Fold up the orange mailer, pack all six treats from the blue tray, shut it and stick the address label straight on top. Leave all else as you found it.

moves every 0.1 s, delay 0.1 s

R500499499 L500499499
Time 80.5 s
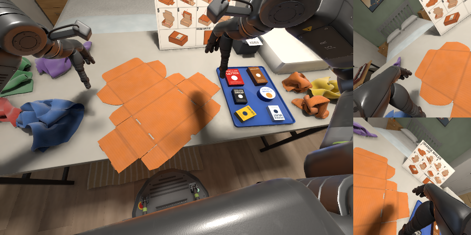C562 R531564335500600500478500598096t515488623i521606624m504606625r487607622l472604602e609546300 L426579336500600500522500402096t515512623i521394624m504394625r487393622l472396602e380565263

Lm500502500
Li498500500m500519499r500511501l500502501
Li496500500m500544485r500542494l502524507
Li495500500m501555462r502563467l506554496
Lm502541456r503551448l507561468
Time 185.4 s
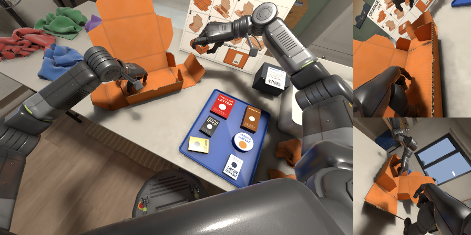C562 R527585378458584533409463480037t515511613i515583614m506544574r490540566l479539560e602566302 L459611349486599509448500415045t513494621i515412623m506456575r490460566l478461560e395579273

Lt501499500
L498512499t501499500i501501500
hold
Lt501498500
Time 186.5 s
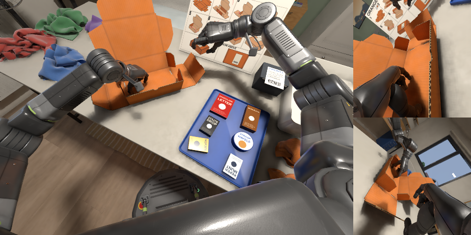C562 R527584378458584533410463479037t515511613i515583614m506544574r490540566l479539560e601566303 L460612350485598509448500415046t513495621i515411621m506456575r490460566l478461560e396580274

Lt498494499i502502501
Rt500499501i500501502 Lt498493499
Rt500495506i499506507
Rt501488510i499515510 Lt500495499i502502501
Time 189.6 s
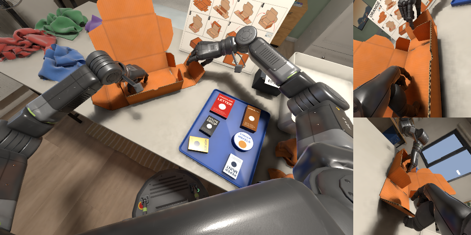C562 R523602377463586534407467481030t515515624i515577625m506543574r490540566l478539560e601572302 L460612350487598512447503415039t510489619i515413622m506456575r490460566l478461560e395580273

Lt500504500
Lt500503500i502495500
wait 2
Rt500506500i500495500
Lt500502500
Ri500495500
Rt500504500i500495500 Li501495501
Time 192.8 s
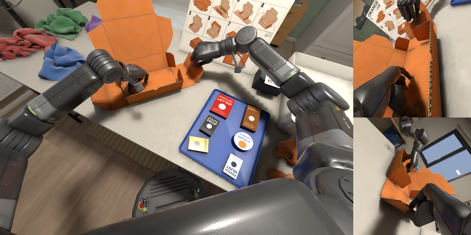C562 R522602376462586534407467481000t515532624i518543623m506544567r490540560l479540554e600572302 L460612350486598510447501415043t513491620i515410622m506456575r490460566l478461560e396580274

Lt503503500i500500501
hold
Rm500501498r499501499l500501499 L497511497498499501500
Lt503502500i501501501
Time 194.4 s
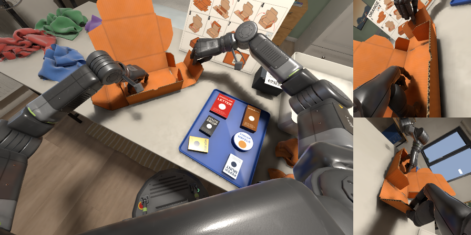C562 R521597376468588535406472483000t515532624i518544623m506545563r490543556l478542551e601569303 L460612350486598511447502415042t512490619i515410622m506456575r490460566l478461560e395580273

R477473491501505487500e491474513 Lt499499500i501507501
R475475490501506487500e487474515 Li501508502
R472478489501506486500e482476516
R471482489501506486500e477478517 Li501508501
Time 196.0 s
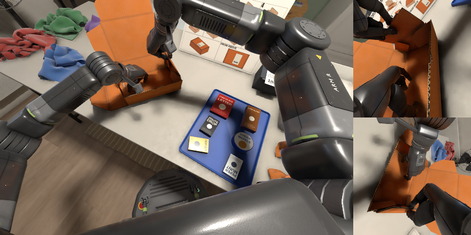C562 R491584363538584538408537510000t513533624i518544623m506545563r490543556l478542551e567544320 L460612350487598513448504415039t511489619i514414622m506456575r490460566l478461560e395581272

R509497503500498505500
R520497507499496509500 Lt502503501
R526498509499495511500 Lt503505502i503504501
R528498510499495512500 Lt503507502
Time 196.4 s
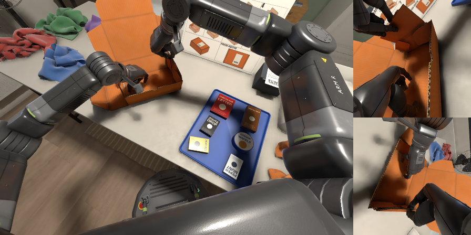C562 R495584365532586539405531508000t514533624i518544623m506545563r490543556l478542551e573545319 L460612350487598512448504415038t511488619i515413622m506456575r490460566l478461560e395581272

R527499510499495511500t509530487i505476485 Lt504507501i503503500
R526499510499496510500e531509487
R517499507499497506500e518504492 Lt504507500
Lt504507500i502502501
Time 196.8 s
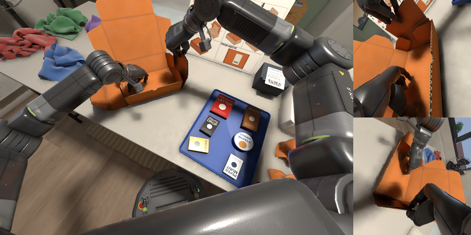C562 R504584368516590540401517502000t514533624i518544623m506545563r490543556l478542551e587550314 L460612350486598512448503415038t512488620i516414622m506456575r490460566l478461560e395580273

R500497500500500500500
R500497500 Lt501504500i502502501
Li501502501
R501499500t504515495i502487494 Lt500502500
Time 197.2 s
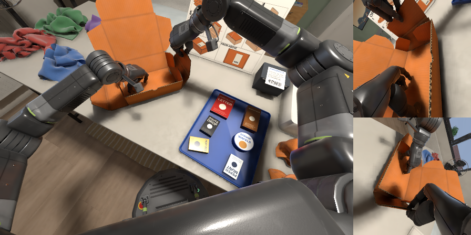C562 R506584370511591539401513500000t515533624i518544623m506545563r490543556l478542551e589551313 L460612350487598512448503415042t513491619i516413622m506456575r490460566l478461560e396580273

Rt500499500i500499500 Lt501501500
Ri500501500 L499511496i502501501
Rt500499500 Lt501500500
Rt501499500i500502501
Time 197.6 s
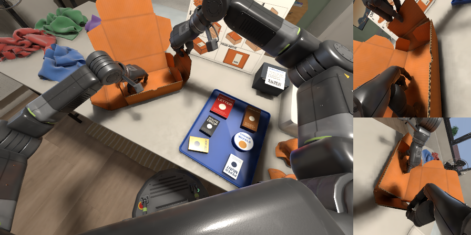C562 R507584370512591539401513500000t514530624i518545624m506545563r490543556l478542551e589551314 L460612350487598512448503415042t512491619i515413622m506456575r490460566l478461560e395580273

Ri499504501
Rt501494499i498516501m500499504r500498503l500499503
Rt501487499i497527499m500498507r500497504 Li502501502
Rt500484500i497525501m500499509r500498506l501498506
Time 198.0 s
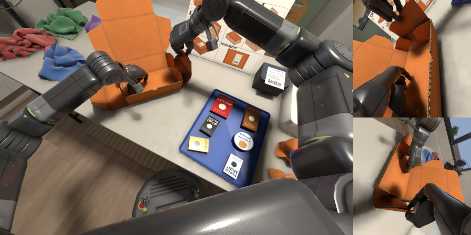C562 R507584370512591539401513500007t515527624i517553625m506544565r490542558l478541553e588551314 L460612350487598512448503415042t512491618i515412622m506456575r490460566l478461560e395581273

Rt500484501i499522501r500499503
Rt500489501m500501504r500500502l500500503
Rt500495500i500506500r500500502l500500502
Rt500501500m500500502 Lt501500500
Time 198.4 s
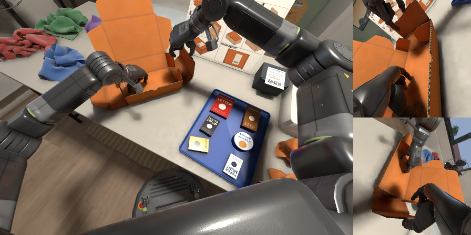C562 R507584370512591539401513500038t515509625i515579626m506543573r490540562l478540557e588551314 L460612350487598512448504415042t513491619i515413623m506456575r490460566l478461560e395581273

Rt500503500r500500502
Rt500503500r500500502l501500501 Lt500499500i503500500
Rr500500502
R501499500r500500502 Lt499500500
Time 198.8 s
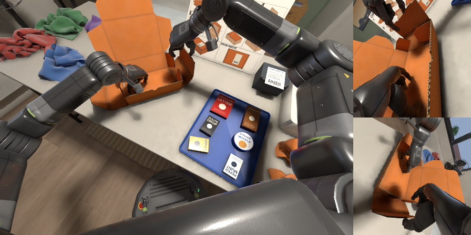C562 R507584370512591539401513500036t515511624i515580626m506543574r490540565l479539559e588551314 L460612350487598512448504415042t513491618i515412622m506456575r490460566l478461560e395581273

R503499501500500501500
R506498503500499501500t500501500 Lt498500500
R508496503500499502500t500502500
R508490503500499502500 Lt499500500
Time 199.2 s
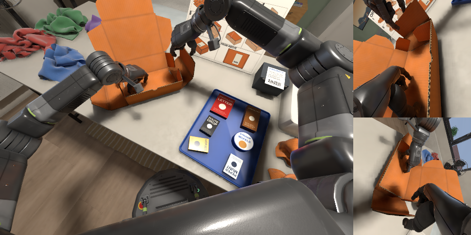C562 R508584371511591539401512499035t515512624i515580626m506543574r490540566l479539559e589551313 L460612350487598512448503415042t512491618i515412622m506456575r490460566l478461560e395581273

R506482502500499502500
R504476501500499503500
R503475501500499503500 Lt501500500i502500502
R503480501500499502500
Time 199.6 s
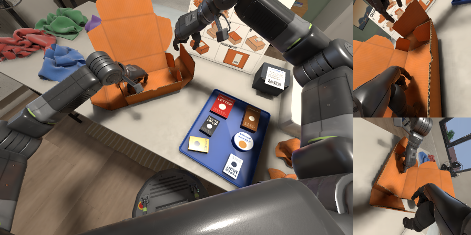C562 R510577372507592539400508498034t515513624i515580626m506543574r490540566l479539559e591550313 L460612350487598512448504415041t512491618i515412622m506456575r490460566l478461560e395581273

hold
Lt502502502
Lt502503503
hold
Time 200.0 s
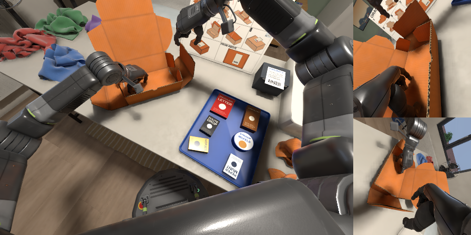C562 R511573372505592539400507497034t515513624i515580626m506543574r490540566l479539559e591548313 L460612350487598513448504415041t513491618i515412623m506456575r490460566l478461560e395581273

R500499499499501501500t500503500i500497500 Lt501504502
R500498495496505505500t500505500i500495500 Lt501505501
R501496491493510509500i500495500 Lt501506501i503498500
R502496489492512511500t499500500i500499500
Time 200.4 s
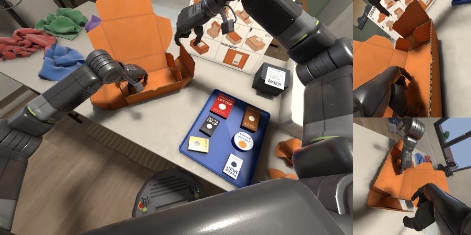C562 R511573371503593536400503502029t515516624i515577626m506543574r490540566l479539559e592549312 L460612350486598511448502415041t513491620i515413623m506456575r490460566l478461560e396580273

R502496488491513511500t500507499i501492499m500500499r500500499e515502491
R501497489491513512500t500501500i500498500m500501500r499500500e516502490 Li502498500
R501496489492513512500t500505499i500494499r500500499
R501497488491513511500t500499500i500502500m500500501r500500501 Lt501506500
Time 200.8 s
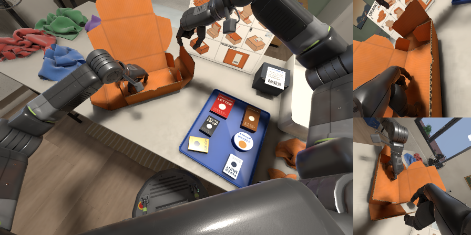C562 R511571366493597525403487520023t515520624i515572625m506544574r490540566l479539559e597550309 L460612350486598510448502415041t513491621i516412622m506456575r490460566l478461560e396580273

R502496488491513511500i500502500
R501497488491513511500
R501497488492513512500 Lt502506500
R502497488492513512500 Li501498500
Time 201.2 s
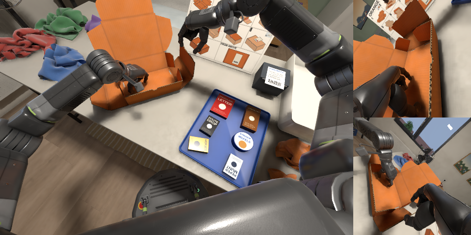C562 R512570361481597515412476540024t515520624i515574625m506543575r490540567l479539559e603552304 L460612350486598511448502415042t513491620i516412622m506456575r490460566l478461560e396580273

R502498488492513510500 Lt501505500
R497504485496515507500
R492511481501517503500 Lt501504500i501498501
R489514478504519500500
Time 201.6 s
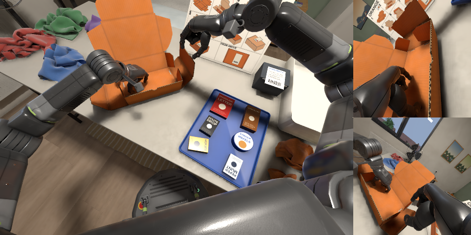C562 R511571355471595513425470559024t515520624i515574625m506543575r490540567l479539559e609553299 L460612350486598511448502415042t513491619i515412621m506456575r490460566l478461560e396580273

R488513478505519500500 Lt502503500
R488513479505519500500 Li502498501
R489514480505519500500 Lt502502500i502498501
R488514479505519500500e481511515
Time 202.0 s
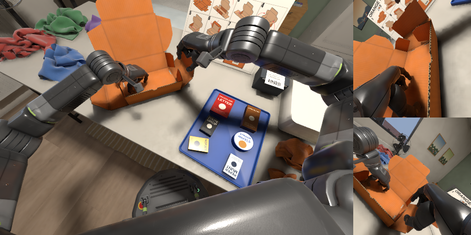C562 R507577347477594526443465575024t515520624i515574625m506543575r490540567l479539559e609555299 L460612350486598511448503415042t512491619i515412622m506456575r490460566l478461560e395580273

R489515481504518501500e477512517
R490519486504515501500 Lt502502500
R492526493503511500500
R494532500
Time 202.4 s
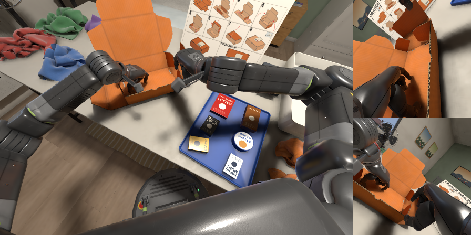C562 R504584340483591537462460583024t515520624i515574625m506543575r490540567l479539559e601561305 L460612350487598512448503415042t513490619i515411622m506456575r490460566l478461560e396580273

R495535506 Lt502503500
R494525514
R491512521500500500500e492502504
R491502522
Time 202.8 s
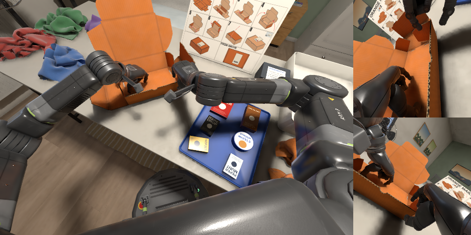C562 R502595343484591538465459584024t515520624i515574625m506543575r490540567l479539559e597569306 L460612350487598512448503415042t513491618i515411622m506456575r490460566l478461560e395580273

R492499518
R495500510 Li502499502
hold
R500499501
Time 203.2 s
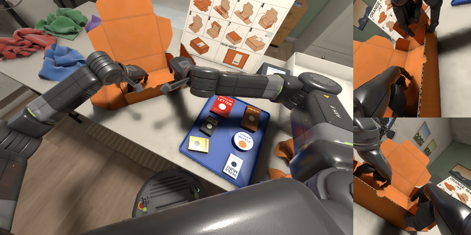C562 R499596350485591537465459584025t515519624i515574625m506543575r490540567l479539559e594568308 L460612350487598512448503415043t514492618i515412622m506456575r490460566l478461560e395581273

R501499498 Lt501502500i502499501
R506498487t501501501
R510493476t500501501
R510476476 Lt500501500i502499500
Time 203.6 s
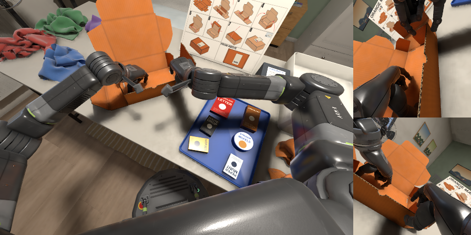C562 R500596347484591538465459584024t515519624i515574625m506543575r490540567l479539559e595568307 L460612350487598512448504415044t514493618i515412623m506456575r490460566l478461560e395581273

R509461485499500500500e507478502 Lt499501500
R519460504494500502500 Lt498501500
R532467521489500505500t500500499
R541473531486499507500 Lt497502500
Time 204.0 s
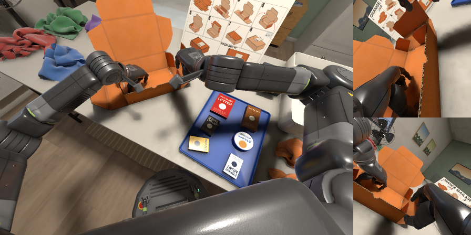C562 R507582344483593533466463586024t515520625i515574625m506543575r490540567l479539559e600561306 L460612350487598512448503415044t514493618i515411622m506456575r490460566l478461560e396581273

R540475530487499507500 Li502500501
R526483520492500505500
R509493508497500503500 Lt500501500
hold
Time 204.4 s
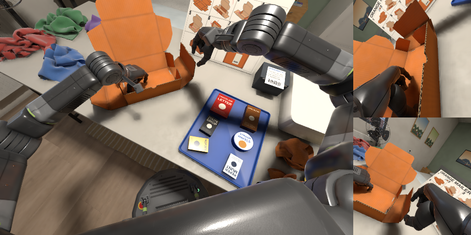C562 R519574353475595520468473591024t515520624i515574625m506543575r490540567l479539559e612554296 L459612350487598512448504415045t511494618i515412622m506456575r490460566l478461560e395581273

R499500500 Li502500501
Lt501501500
hold
R500500503499500500500 L499508497t502498499i501503496
R506502516496501502500 L498493497t503493494i501509488
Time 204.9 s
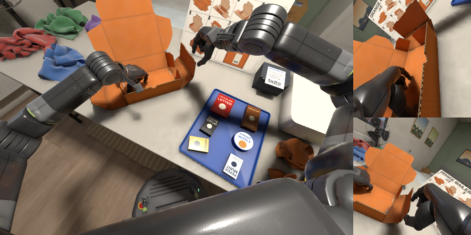C562 R519574353474595519468473591024t515520624i515574625m506543575r490540567l479539559e613554296 L460612350487598512448504415045t512494618i515412622m506456575r490460566l478461560e395581273

R512504530494502504500 L497475498t503493492i501513487
R517505537492503505500e499498501 L497457500t503494493i500505493
R517504536492503505500 L498452499t502495494i500503496
R517503536492503505500 L498450498t501496496
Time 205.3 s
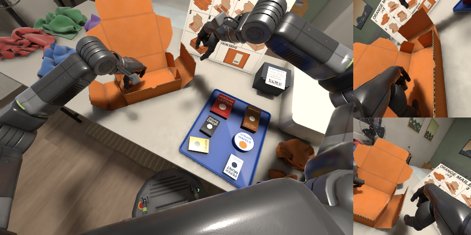C562 R524576364469595511472480594024t515520624i515574625m506543575r490540567l479539559e612554295 L459602349486599509448501415032t515486610i516422609m506456575r490460566l478461560e395576274

R515505535492502505500 L497450499500501500500t500494500i501506497m500500498r500500498l501500499
R510503523495502504500 L491462502499506499500t500499499i500501500m500500499r500500499l501500500
R503500508 L483477505498511498500
L475489507497515497500i500498501m500500501r500500501
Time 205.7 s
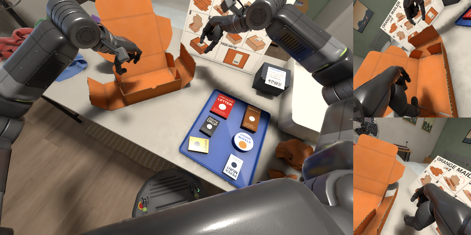C562 R529578376463593503475487596024t515520624i515574625m506543575r490540567l479539559e609555298 L456585349487599509443500418026t516482607i516426607m506456573r490460565l479461559e395567277

L471493508498517497500
L471496508498518497500i500499500
L470496509498518497500
R500500499 L471496509497518497500
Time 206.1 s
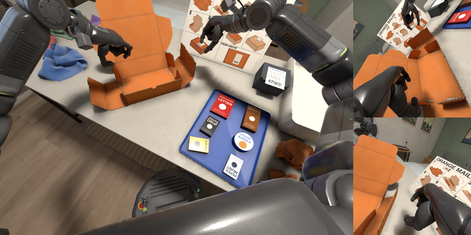C562 R529577376463593504476487596024t515520624i515574625m506543575r490540567l479539559e610555298 L446582353493599508425500434028t516483606i516424608m506456574r490460566l479461560e391565275

L473496508498517497500
L483498504499511498500
L493498501
hold
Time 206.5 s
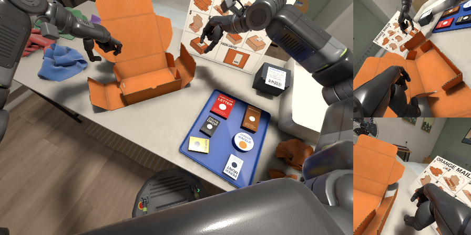C562 R530578376463593504476487596024t515520624i515574625m506543575r490540567l479539559e610555298 L437581356498600507414502449028t516483606i516424608m506456574r490460566l479461560e392563276

L500499499
hold
hold
hold
L499500499
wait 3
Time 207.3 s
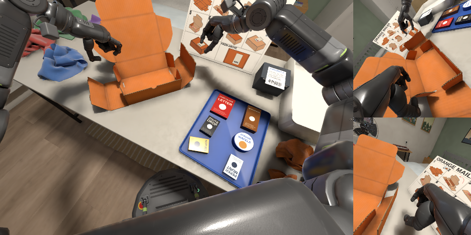C562 R530578376463593504476487596024t515520624i515574625m506543575r490540567l479539559e610555298 L437581356498600507414501449028t516483606i516424608m506456574r490460566l479461560e392563276

Lt501500501i500499502m500500501
Lt502504508i500493510m500499511r500501505l500501501
Lt502513515i501482516m499489532r499499524l501503513
Lt497523515i503477513m498461546r497474550l499492537
Lt498524508i504483506m498441537r497442549l495459546
Lt499515502i504493502m499450517r499442529l491438529
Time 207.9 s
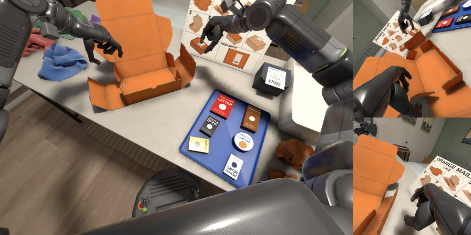C562 R530578376463593504476487596024t515520624i515574625m506543575r490540567l479539559e610555298 L437581356498600507414501449046t518491619i516409622m505452598r490462583l480464568e392563276

Lt500506500i502498501m500478502r500459505l494449506
Lt500502499i501497499m500491499r500482498l499474495
Ll501491496
hold
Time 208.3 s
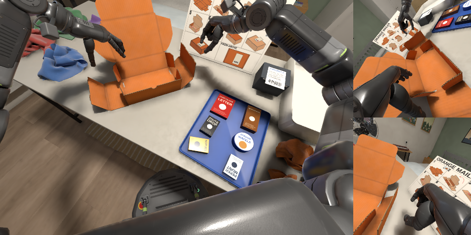C562 R529578376463593504476487596024t515520624i515574625m506543575r490540567l479539559e610555298 L437581356498600507414501449096t515511623i521398625m504397625r488397623l472402605e392563276

Ll499496498
hold
Rt500498501i500504501m500500502
Rt500489502i501512502m499502516r500499508l500500502
Rt500478501i503522501m498521539r499507535l501497519
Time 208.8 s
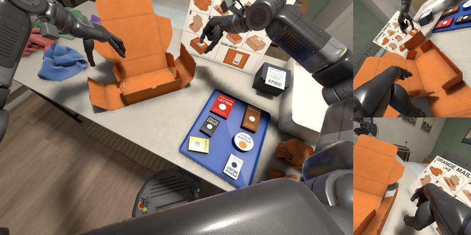C562 R530578376463593504476487596025t515519624i515575626m506543575r490540567l479539559e610555298 L437581356498600507414501449096t516512623i521398625m504394625r487394622l472396602e392563276

Rt500476499i504525498m497544546r496532552l498516543
Rt500479497i503516498m499554532r498558544l493552544
Ri503510498m500541512r499553520l490563522
Rm501523501r501531503l495543501
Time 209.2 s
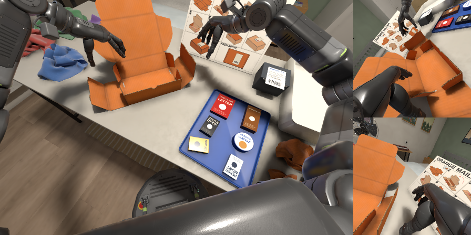C562 R530578376463593504476487596091t515491624i519603625m504591626r487582623l475571610e610555298 L437581356498600507414501449096t516512623i521398625m504394625r487394622l472396602e392563276

Rm500510499r500515498l500519493
Rr500509498l501508496
hold
hold
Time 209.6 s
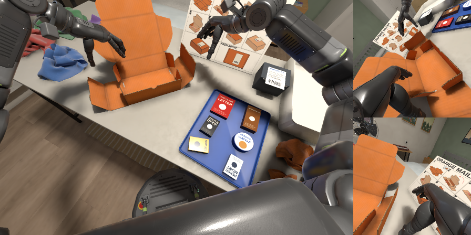C562 R530578376463593504476487596096t515488623i521604625m504606626r488605622l472601604e610555298 L437581356498600507414501449096t516512623i521398625m504394625r487394622l472396602e392563276

Rr500501500
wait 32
Rt500509502i500495501m500495500r500495500l500495502 L499507498t499488502i500503500m500506500r500504500l500503502
Rt500515502i500490501m500489500r500489500l500491504 L500516498500501500500t499483502i500508500m500511500r500510500l501508504
Rt500515501i500490500m500489500r500488500l500489505 L500521499t500483501i500508499m500513500r500511500l501509504e499507497
Rt500510500i500494499m500489500r500488500l500489502 L500520499500501500500t500488500i501506498m500513500r500510499l500508504
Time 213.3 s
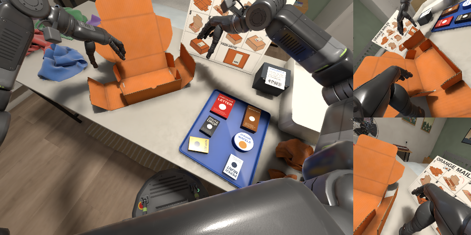C562 R529578376463593504476487596089t515496625i521598627m504601626r488601622l473596607e610555298 L437584356498600507414501450086t515502624i520403627m504399625r487399622l472399604e392565276

Rt500509499i500493499m500488500r500488500l500488501 L499517499500501500500t500488500i501507499m500512500r500511500l500506503
Rt500511500i500490500m500488500r500488500l500489500 L500517498t500486500i500512500m500512500r500511500l500509502
Rt500511500i500489500m500488500r500488500l500496500 L500516499t500486500i500514500m500512500r500512500l500511502
Rt500510500i500489500m500488500r500489500l500497500 L500515499t500490500i500513500m500512500r500512500l500511500
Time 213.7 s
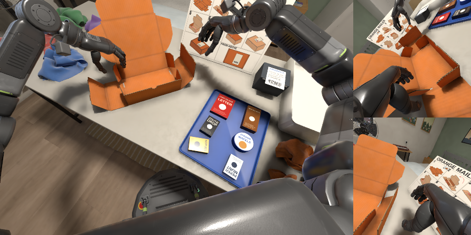C562 R530578376463593504476487596065t515508624i521589626m504588626r488587621l473581609e610555298 L437592356498600506413501451060t515488624i521411625m504414625r487411622l472408608e391568274

Rt500501500i500499500m500499500r500496500l500501500 L500509499t500498500i500512500m500512500r500512500
Rt501512498i500494499m500497499r500497500l500498500 Lt500499500i500504500m500505500r500507500l500503498
Rt500502500i500496500m500497500 L500499499t500498500i500504500m500504500r500505500l500505499
Rt500507499i500494499m500496499r500498500 Lt500497499i500501500m501500500r500503500l500506500
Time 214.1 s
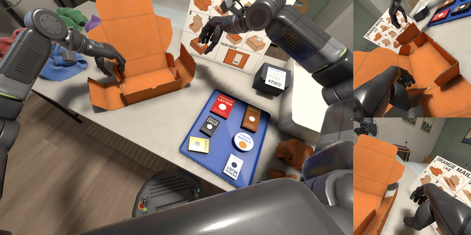C562 R529578376464593504476487596045t515519624i521579626m504578625r488577622l473578609e610555298 L437597356498600506413501451034t515478624i521429625m504429625r487427622l473422609e392570274

Rt501515497i500490499m500493499 Lt501488497i500507499m500503499r500503500l500506500
Rt500497500i501500500m500499500 Lt500499500i500501500m500501500l500502500
Lt501493499i500503500m500502500l500501500
Ri500505501 L500498499t500505502i500498501m500500501
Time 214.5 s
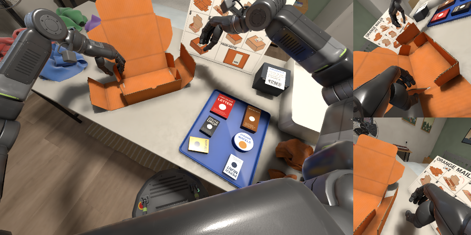C562 R529578376463593504476487596025t516530623i521569625m504572624r488575622l473577609e610555298 L437597356498600506413501451023t515470623i521433625m504431625r487431622l473428609e392570274

hold
Rm500501500
hold
hold
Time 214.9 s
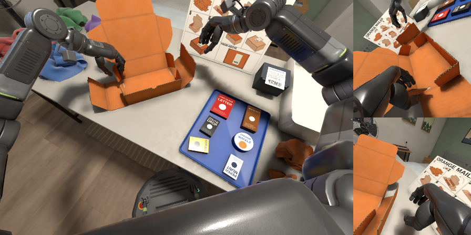C562 R529578376463593504476487596039t515520624i521574626m504574625r488575622l473577609e610555298 L437597356498600506413501451028t515474625i521431626m504431626r487431622l473428609e392570274

Lt500494500i500506500m500506500r500505500l500505500
hold
Lt500494500i500506500m500506500r500506500l500505500
Lt500494500i500506500m500506500r500506500l500505500
Lt500495500i500506500m500506500r500505500l500505500
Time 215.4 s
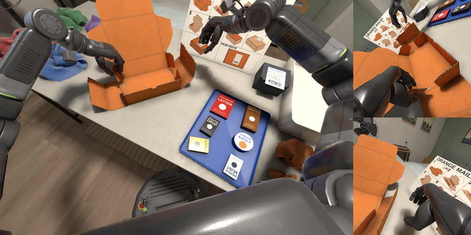C562 R529578376463593504476487596040t515519624i521574626m504574625r488575622l473577609e610555298 L437597356498600506413501451016t515468625i521437626m504438626r487437622l472434609e392570274

Lt500494500i500507500m500506500r500506500l500505500
Lt499494499i500507499m500506499r500506500l500505500
Li500507499m500506499r500501500l500505500
Lt500497499i500503500m500501500r500502499l500506500
